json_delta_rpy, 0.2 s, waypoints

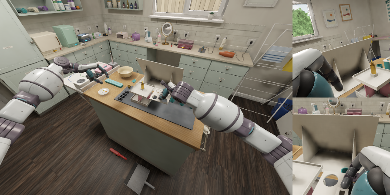R 690 -106 152, 29 46 -84, 88 -48 4, 9, tips 25 36 133, 26 76 136, 9 55 79. L 800 314 213, -4 -56 -83, -60 67 -43, 23, tips 22 -28 154, 22 -88 155, 9 -54 92. Base. Head 0 43. Camera 131 0 649, 73 0 -68, 0 -100 0

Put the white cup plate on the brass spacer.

{"right": {"position": {"x": 80.9, "y": 90.5, "z": 72.2}, "rotation": {"roll": -0.1, "pitch": -0.2, "yaw": 0.6}, "grip": 0.00, "thumb": {"thumb_x": -0.1, "thumb_y": 7.0, "thumb_z": -2.0}, "index": {"index_x": 1.0, "index_y": -7.4, "index_z": -3.1}, "middle": {"middle_x": 0.0, "middle_y": 0.5, "middle_z": -0.6}}, "left": {"position": {"x": 0.3, "y": 0.4, "z": -0.8}, "thumb": {"thumb_x": 0.1, "thumb_y": -0.1, "thumb_z": 0.0}, "index": {"index_x": 0.1, "index_y": -0.2, "index_z": -0.3}, "middle": {"middle_x": 0.0, "middle_y": 0.3, "middle_z": 0.6}}, "base": {"forward": 0.0, "left": 0.1, "turn_left": 0.0}}
